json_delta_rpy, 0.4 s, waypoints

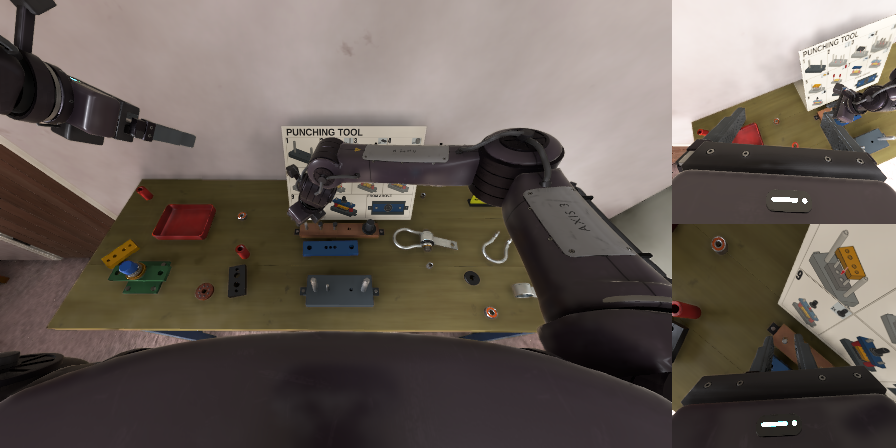R 511 97 94, 28 27 -92, 70 -71 0, 30. L 466 301 425, 64 -21 -74, -43 -89 -13, 110. Base. Head 0 57. Camera 126 3 651, 54 0 -84, 0 -100 0

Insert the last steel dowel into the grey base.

{"right": {"position": {"x": 0.6, "y": 0.2, "z": -45.5}, "rotation": {"roll": 0.1, "pitch": -0.2, "yaw": -0.1}}, "left": {"position": {"x": -0.7, "y": -0.8, "z": 0.4}, "rotation": {"roll": 0.1, "pitch": -0.1, "yaw": 0.0}}, "base": {"forward": -0.1, "left": 0.1, "turn_left": 0.0}, "head": {"pan": 0.1, "tilt": -0.1}}
